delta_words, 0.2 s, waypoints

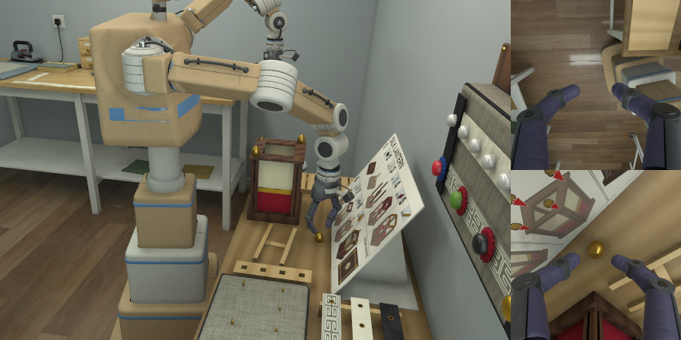R 201 618 946, 0 100 0, -82 0 -58, 36, tips 0 -26 146, 0 26 146. L 74 383 1465, 0 100 1, -15 1 -99, 37, tips 0 27 146, 0 -26 146. Base. Camera 668, 1 43 90, 100 -3 0

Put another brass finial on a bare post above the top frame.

R left 1 down 17 tipaway 0 close 10t500506498i500491498 L right 0 open 1t500500500i500500500 B500500500
